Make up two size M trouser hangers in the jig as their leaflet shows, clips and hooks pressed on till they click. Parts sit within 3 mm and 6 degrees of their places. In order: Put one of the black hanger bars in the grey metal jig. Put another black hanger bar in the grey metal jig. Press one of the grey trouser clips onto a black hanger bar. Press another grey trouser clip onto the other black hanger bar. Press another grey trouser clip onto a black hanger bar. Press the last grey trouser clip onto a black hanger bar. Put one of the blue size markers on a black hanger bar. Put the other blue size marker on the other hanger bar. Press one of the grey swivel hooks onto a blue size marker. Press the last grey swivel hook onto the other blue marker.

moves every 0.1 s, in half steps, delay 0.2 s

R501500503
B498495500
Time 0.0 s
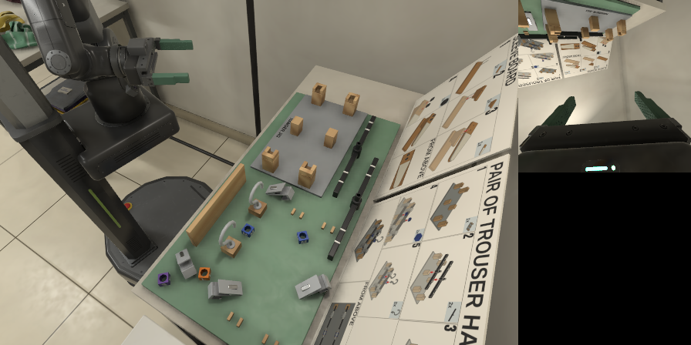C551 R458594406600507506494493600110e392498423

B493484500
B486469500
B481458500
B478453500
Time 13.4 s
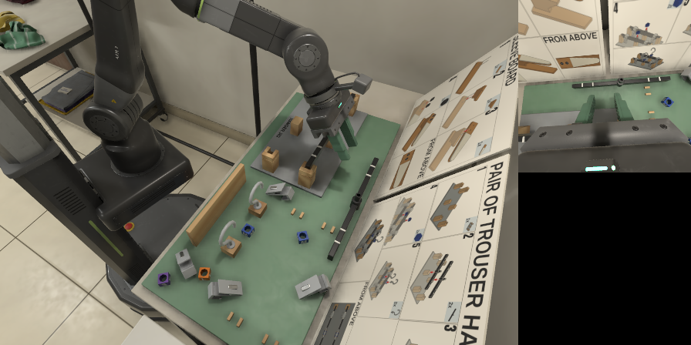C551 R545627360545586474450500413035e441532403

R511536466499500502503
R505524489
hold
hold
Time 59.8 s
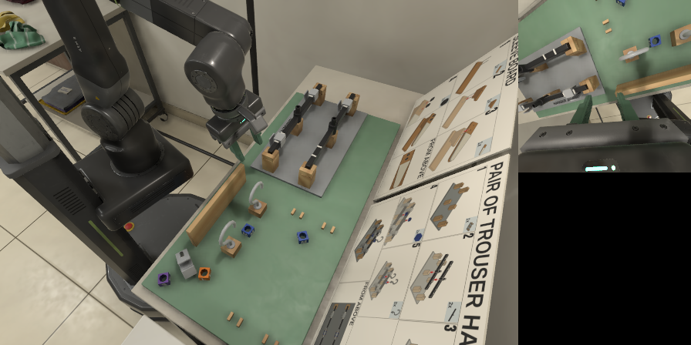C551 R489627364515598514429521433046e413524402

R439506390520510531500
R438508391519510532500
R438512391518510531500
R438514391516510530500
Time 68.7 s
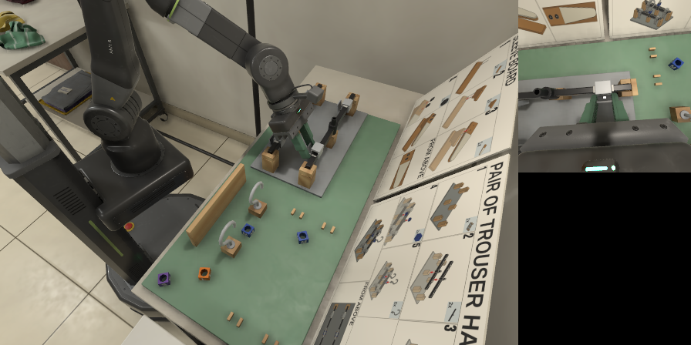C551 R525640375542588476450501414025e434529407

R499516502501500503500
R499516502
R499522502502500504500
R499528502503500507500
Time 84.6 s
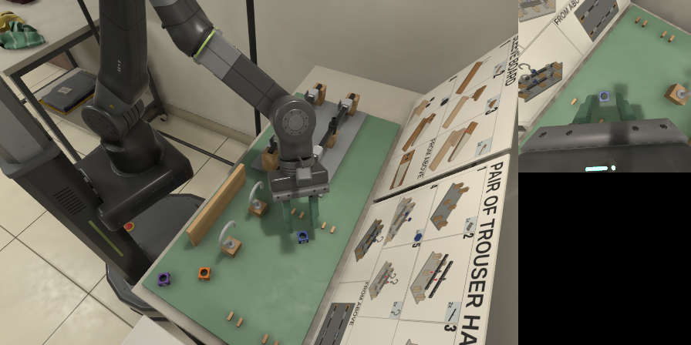C551 R517648327509587451402500482041e451538390

R498506499
hold
R497500501500500500460
hold
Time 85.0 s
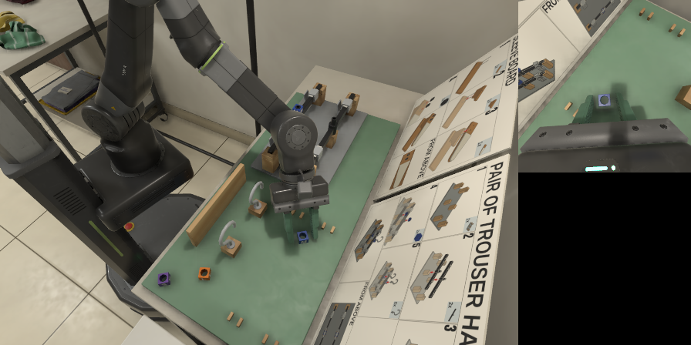C551 R518653325509586450402500482041e455541388

hold
R499498502
hold
hold
hold
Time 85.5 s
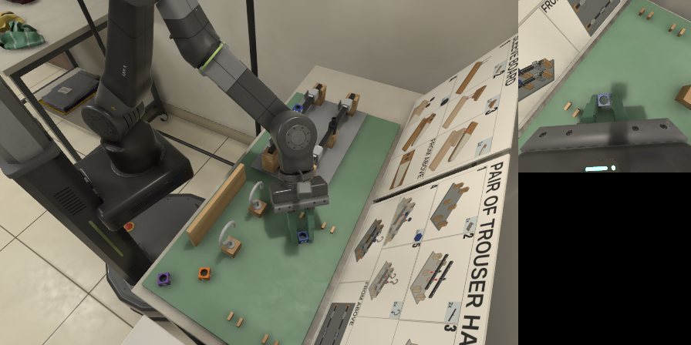C551 R518653325509586450402500482021e455541388

hold
R499472502
R500444507500498500500
R506420521502492501500
R511410534502488501500
R515402549502484501500
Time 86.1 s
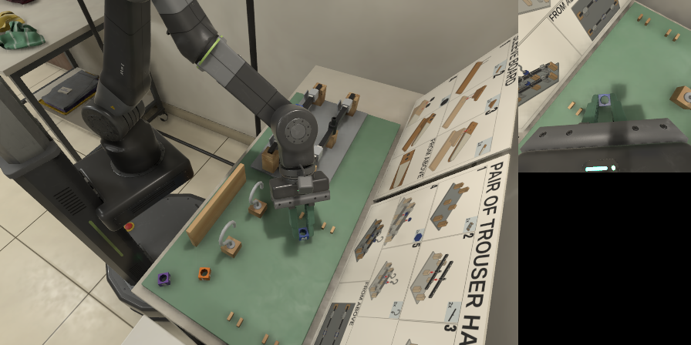C551 R518646326509586451402500481020e449537391

R519402558503480499500
R525414574504474501500
R531432590503468502500
R536456604503464502500
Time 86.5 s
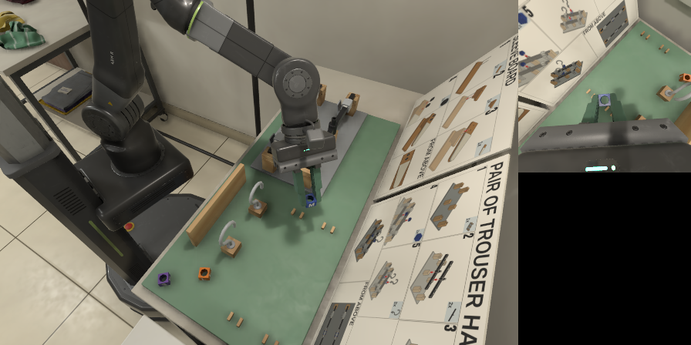C551 R521628335515587453405500470020e440532397

R536476611504460501500
R539490615503458499500
R538498617501458498500
R538506617499460497500
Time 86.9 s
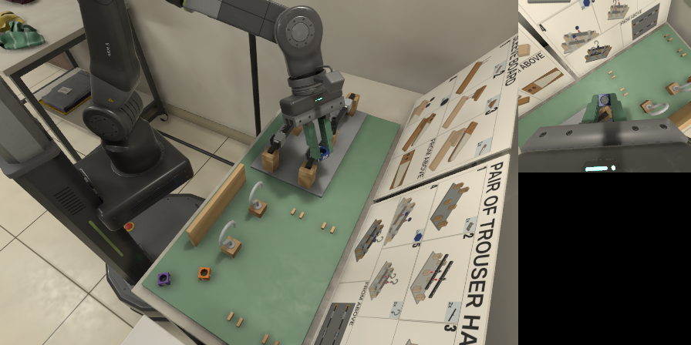C551 R529617357525588461416500446020e434529405

R537512614498460496500
R533522602498464496500
R529530587498468496500
R517538557499480497500
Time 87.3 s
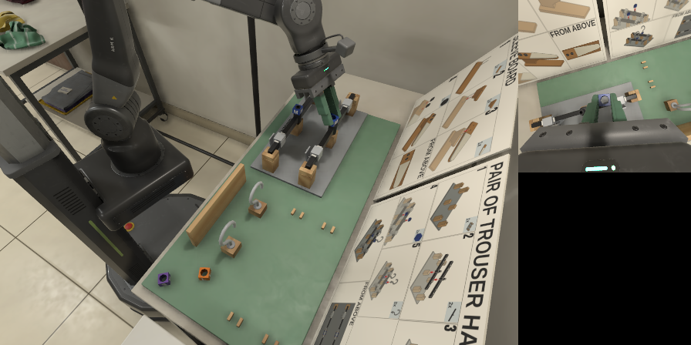C551 R538618382537588469436500423020e433528411

R507538529501490498500
R502522508
R497508501
hold
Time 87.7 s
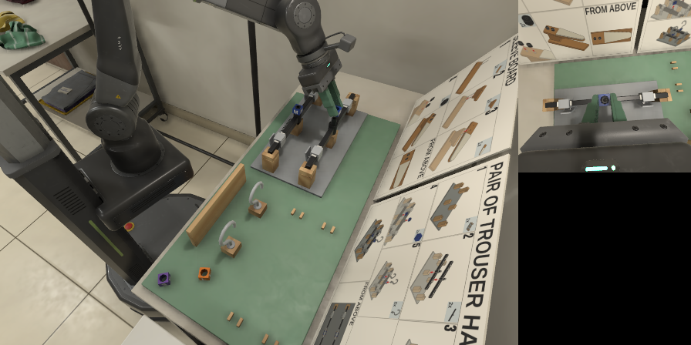C551 R542626395543587475450500414020e438530414

R497498501
hold
R496502499
R494508498
R496510499
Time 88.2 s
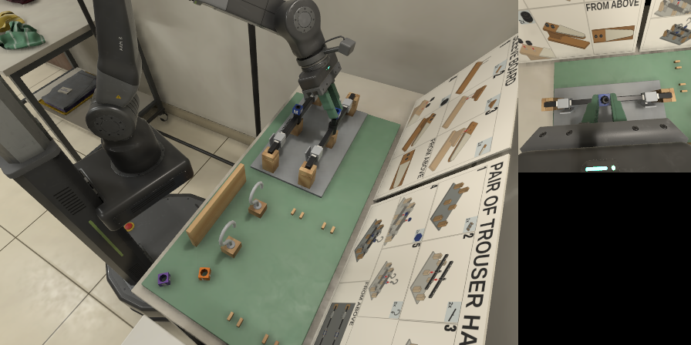C551 R542627395543587475450500414020e438530414

R498510499
R498510499
R497512501
hold
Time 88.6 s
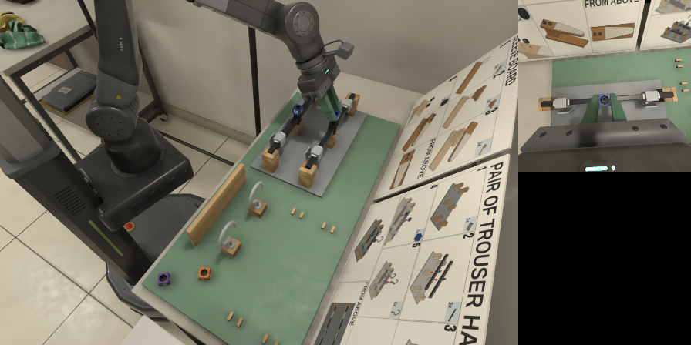C551 R542629395543587475450500414020e438530414

hold
hold
R498502499
R497492501
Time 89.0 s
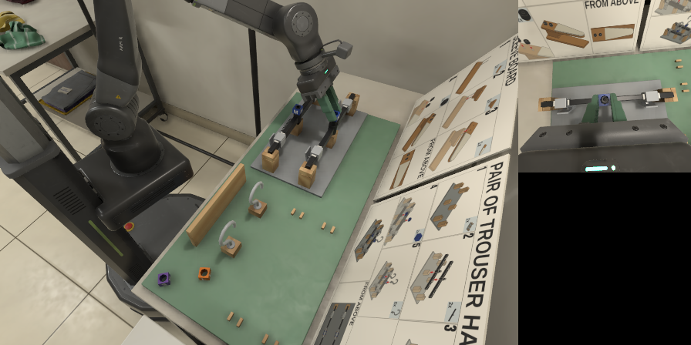C551 R542629395544586475450500414020e438530414

hold
R497492501
hold
hold
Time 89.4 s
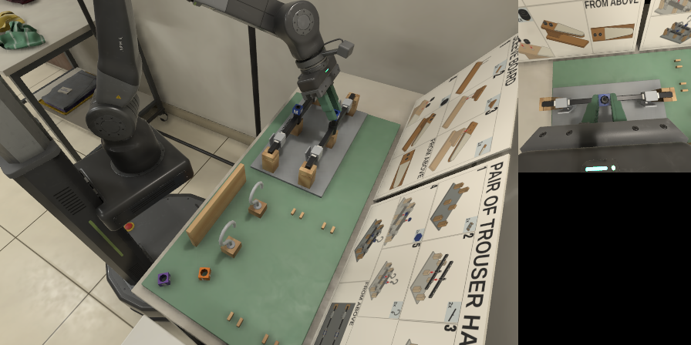C551 R542628395543587475450500414020e438530414

hold
R500500500
R500504500
R498508499
R497510501
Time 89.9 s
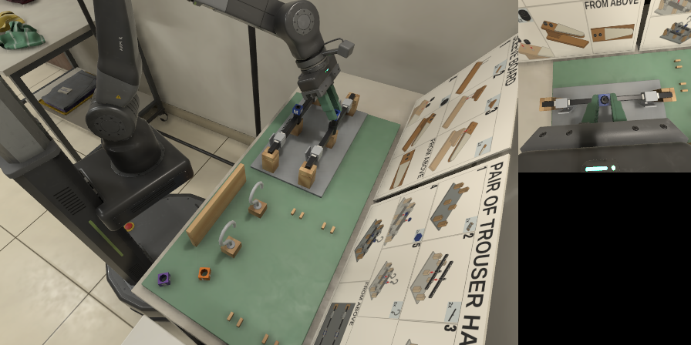C551 R542628395543587475450500414020e438530414

R497510501
hold
hold
hold
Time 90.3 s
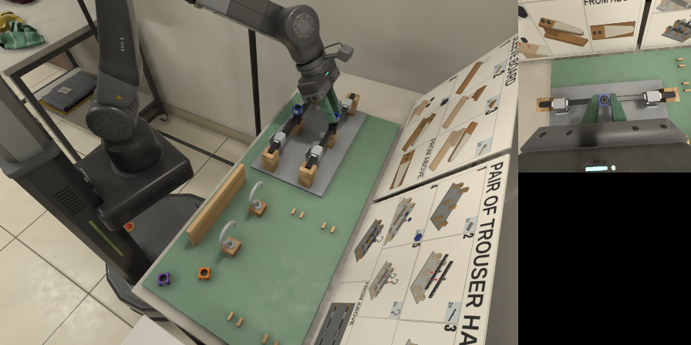C551 R542630394543587475450500414020e439531414

R497504501
R497508501
R497510501
R497508501
R499504502
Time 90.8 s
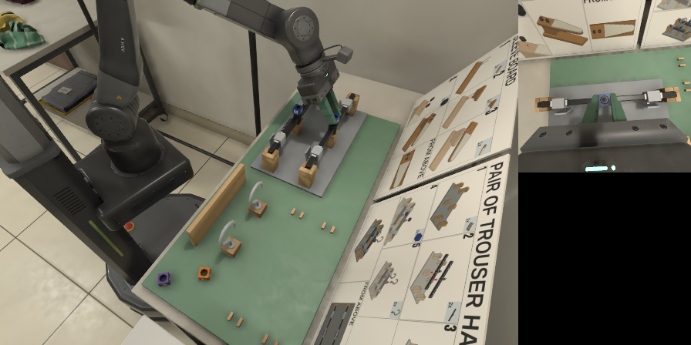C551 R542632394543587475450500414020e440531414

R500502500500500500515
hold
hold
hold
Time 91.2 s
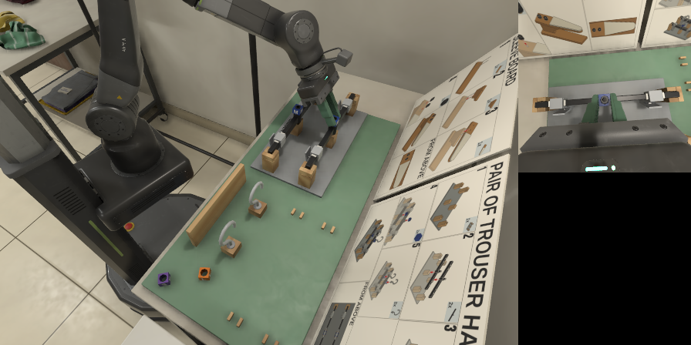C551 R542633394543587475450500414020e441531414

hold
hold
R492472504
R485446504500500500503
R470436492
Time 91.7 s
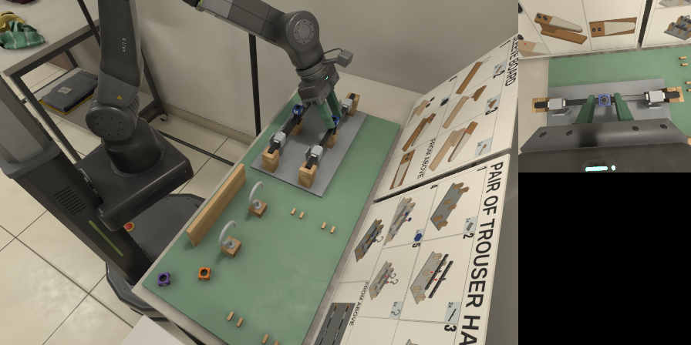C551 R542631395543587475450500414035e439531414

R455444474500500500510
R436466448
R422490426498500499509
R416502417
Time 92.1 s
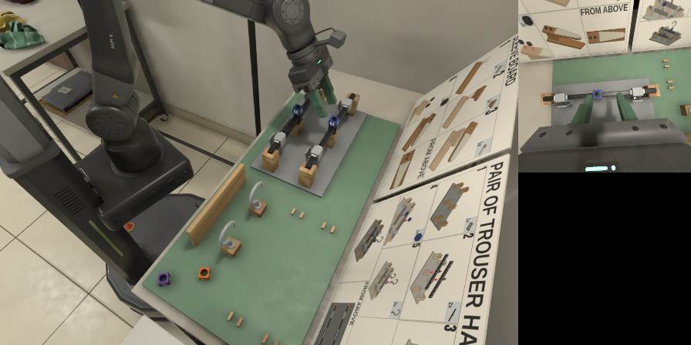C551 R535620391543587475450500414045e430527413

R414504416500500500507
R416504417
R416504417499500502507
R416504417
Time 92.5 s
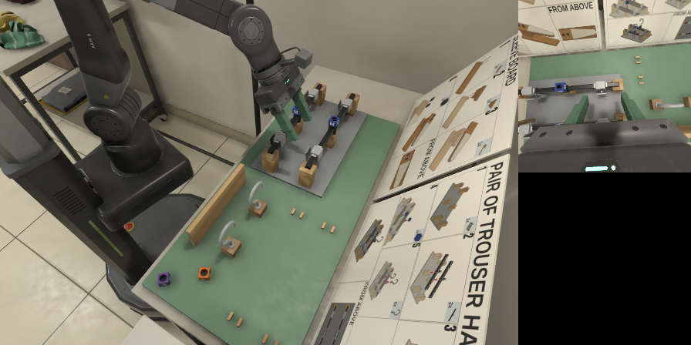C551 R517621373544587476450501413060e416524408

R418504418499502502507
R422508422
R432514428
R458528451
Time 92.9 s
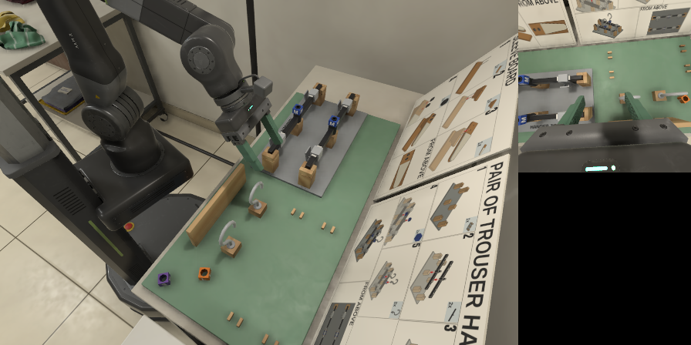C551 R497622353543587475450500414074e404523407

R485536473
R498526489
hold
R499500502
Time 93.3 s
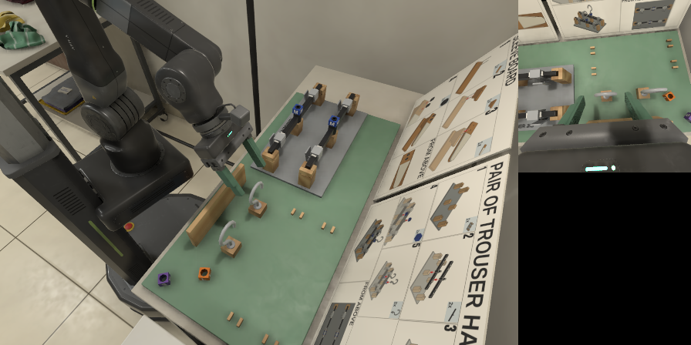C551 R492628346543587475450500414074e406523405

hold
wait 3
R501500503
hold
hold
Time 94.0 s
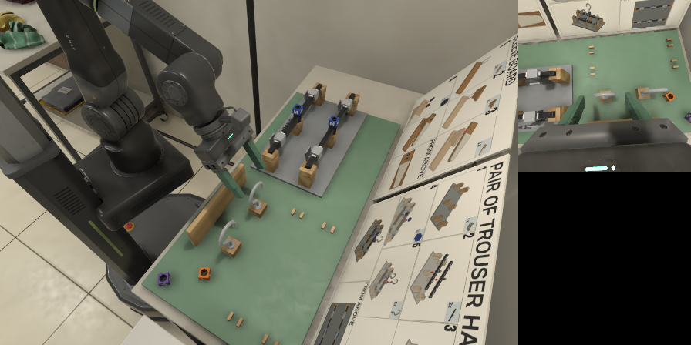C551 R492628346543587475449500414074e407523405

hold
R507524497
R512546493500498500500
R512552493
R508540496
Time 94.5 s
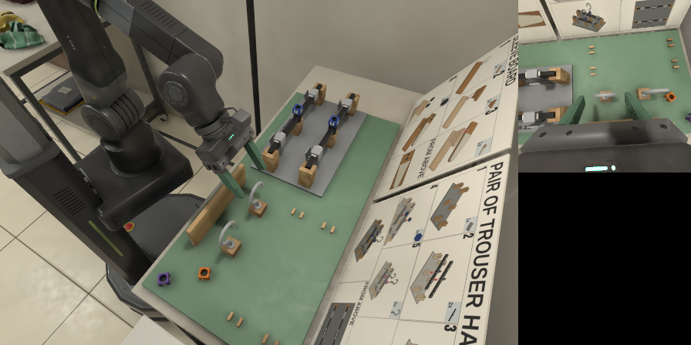C551 R492630346543587475449500414074e409523404

R504522498
hold
hold
R498498503498500499460
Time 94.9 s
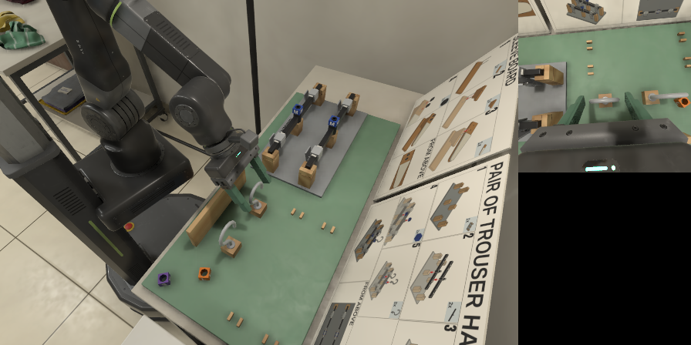C551 R494639344543587475450500413074e417524400

R501500503498500499460
R501498503500500500460
hold
R499498502500500500460
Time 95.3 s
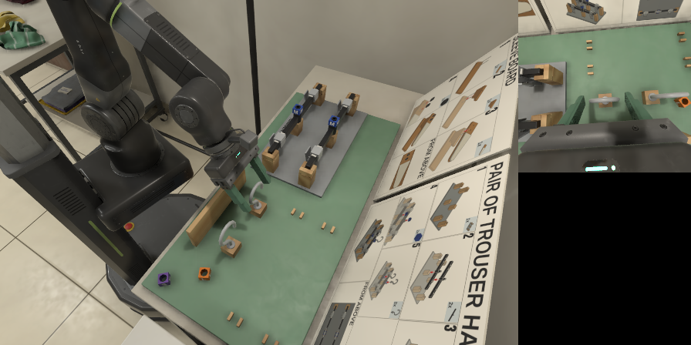C551 R494639344543587475450499413070e417524400

R499500502500500500490
R499500502500500500490
R499498502500500500490
hold
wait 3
